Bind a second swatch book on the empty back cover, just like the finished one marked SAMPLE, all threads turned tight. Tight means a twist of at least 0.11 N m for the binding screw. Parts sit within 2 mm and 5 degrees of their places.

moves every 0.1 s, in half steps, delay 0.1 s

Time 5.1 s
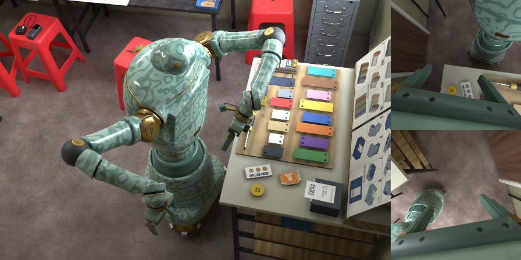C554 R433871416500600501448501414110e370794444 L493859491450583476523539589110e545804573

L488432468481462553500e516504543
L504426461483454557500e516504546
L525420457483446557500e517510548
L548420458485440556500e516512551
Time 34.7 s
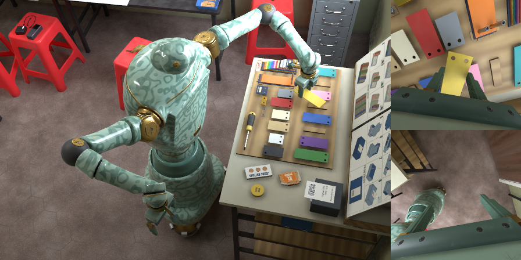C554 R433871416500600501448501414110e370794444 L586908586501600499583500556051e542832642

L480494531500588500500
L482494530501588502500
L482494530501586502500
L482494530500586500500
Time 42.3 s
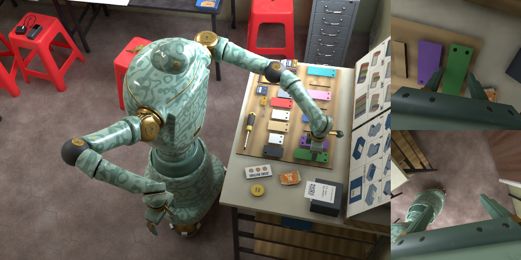C554 R433871416500600501448501414110e370794444 L587915505500600500475500403056e547846564

L499516498
L499518498
L500514500
L500510500
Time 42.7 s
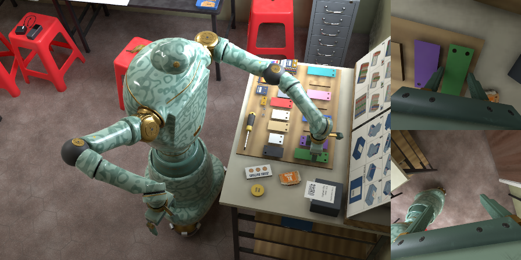C554 R433871416500600501448501414110e370794444 L587918505500600500475500403056e546848563

L498506501
hold
L501500502
hold
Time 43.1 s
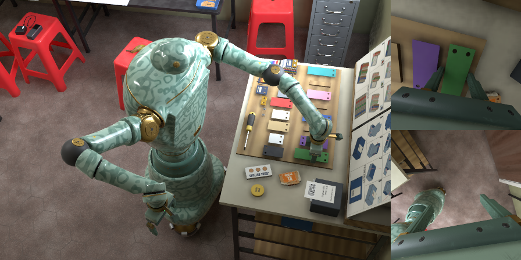C554 R433871416500600501448501414110e370794444 L587919505500600500475500403056e546848562

L499500498500500500486
hold
L498498501
hold
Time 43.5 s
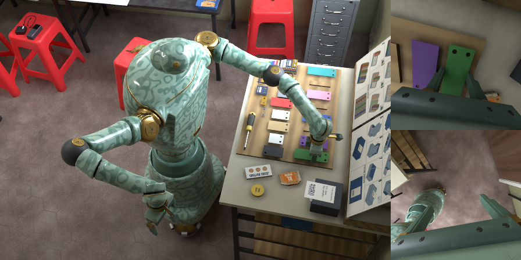C554 R433871416500600501448501414110e370794444 L587920505500600500475500403051e545849562

L501498502
hold
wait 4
L498498501
hold
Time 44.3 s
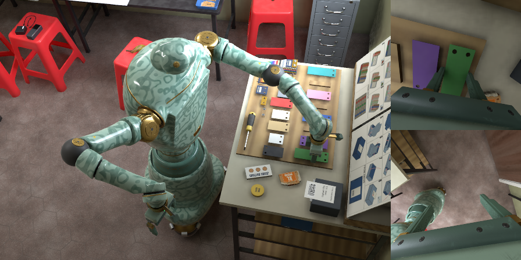C554 R433871416500600501448501414110e370794444 L587919505500600500475500403051e546849562

hold
hold
L497484504
L496470514
L492468545e535468570
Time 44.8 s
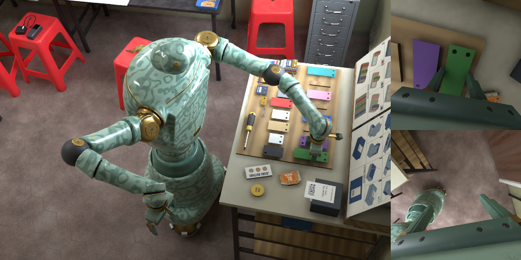C554 R433871416500600501448501414110e370794444 L587918505500600500475500403051e546848563

L487474577e541464603
L482484598
L479488604
L479492604
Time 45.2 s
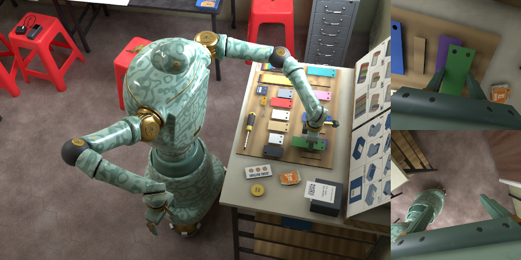C554 R433871416500600501448501414110e370794444 L584912522501600499475500403051e555840590

L480492606
L481492608
L481492608
L480494606
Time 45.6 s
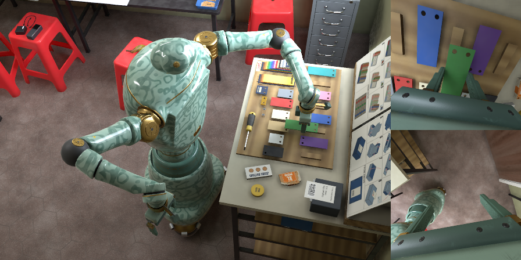C554 R433871416500600501448501414110e370794444 L579911544501600499475499403051e554838614

L480492606501500502500e471488599
L480492606e465488596
L479492604
L480494606
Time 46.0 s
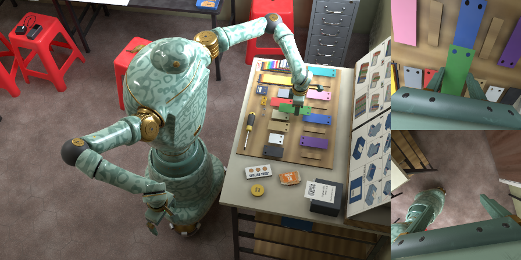C554 R433871416500600501448501414110e370794444 L575909567501600499475499403051e546836635

L481492605
L480492606
L480492606
L481494605
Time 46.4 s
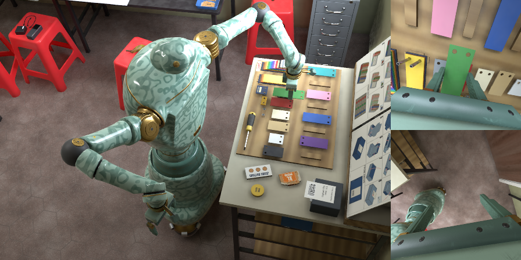C554 R433871416500600501448501414110e370794444 L571907587501600499475499403051e536836649

L481494601
L483494591501500502500
L484494576
L489502551
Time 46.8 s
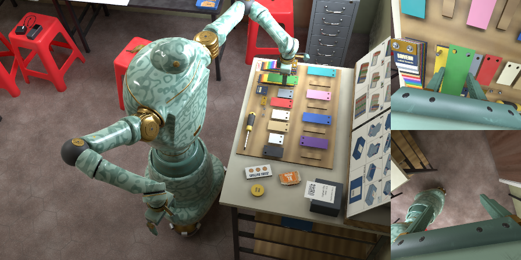C554 R433871416500600501448501414110e370794444 L566906610500600499475499403051e518836665

L496508527
L499510512
hold
L498504501
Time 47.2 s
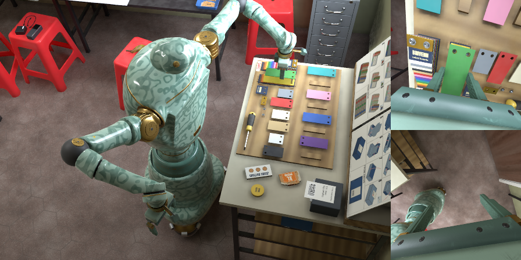C554 R433871416500600501448501414110e370794444 L565908616500600500475500403051e516836666

hold
L500500500
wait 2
L500500500
L500504500
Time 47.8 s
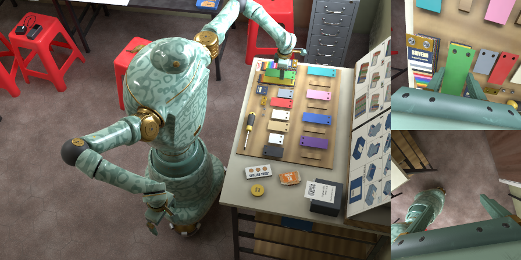C554 R433871416500600501448501414110e370794444 L565908616500600500475500403051e516836666

L498506501
L498504501
L498502501
L500502500
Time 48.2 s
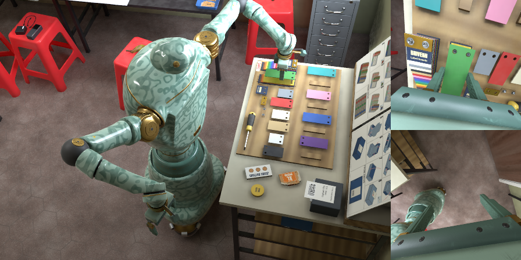C554 R433871416500600501448501414110e370794444 L565909616500600500475500403051e516836666

L500502500
hold
hold
hold
L500512500
